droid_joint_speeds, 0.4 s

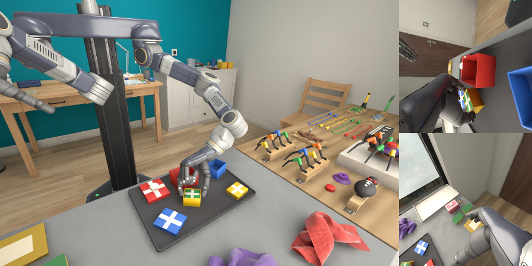R joints -46 73 52 96 -44 -98 33, 582 -88 272, 24 62 -75, 72 -63 -29, 96, tips 15 -12 123, 21 106 124, 4 106 125, -13 107 122, -28 104 102. L joints 46 71 -85 45 123 -71 -136, 625 265 39, 54 -20 -82, 34 94 -1, 31, tips 15 -15 125, 15 -77 126, 6 -44 74, -10 -40 66, -21 -39 59. Torso joints 523. Base. Camera 1029 140 451, -84 29 -45, 31 95 4

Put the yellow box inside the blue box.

[0.00, 0.00, 0.00, 0.00, 0.00, 0.00, 0.00, 0.00, 0.000, 0.000, 0.000, 0.000, 0.000, 0.000, 0.000, 0.000, 0.000, 0.000, 0.000, 0.000, 0.000, 0.000, 0.000, 0.03, 0.03, 0.01, 0.05, -0.01, -0.01, 0.04, 0.84, 0.002, -0.008, -0.002, 0.002, 0.010, -0.002, 0.000, 0.000, -0.008, 0.000, 0.000, -0.004, 0.001, 0.000, -0.005, 0.000, 0.000, 0.000, 0.000]
